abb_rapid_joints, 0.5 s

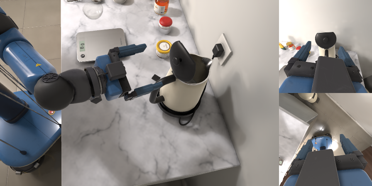R joints 0 49 65 0 -114 0, 682 -216 1144, 0 0 -100, 0 -100 0, 94. L joints -10 36 73 -72 -77 52, 731 309 1230, 47 86 -21, 82 -51 -25, 94. Torso joints 817. Camera 861 63 1645, -23 38 -90, 82 57 3
T_ROB_R: MoveAbsJ [0.0,48.9,65.3,0.0,-114.3,-0.1], vmax, fine, tool0;
T_ROB_R: g_MoveTo 94.0;
T_ROB_L: MoveAbsJ [-10.1,35.9,73.0,-72.2,-76.7,52.2], vmax, fine, tool0;
T_ROB_L: g_MoveTo 93.5;
Set_torso [817.5];

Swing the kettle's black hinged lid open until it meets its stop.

T_ROB_R: MoveAbsJ [0.0,48.9,65.4,0.0,-114.3,-0.1], vmax, fine, tool0;
T_ROB_L: MoveAbsJ [-11.6,35.3,74.7,-72.8,-78.6,51.6], vmax, fine, tool0;
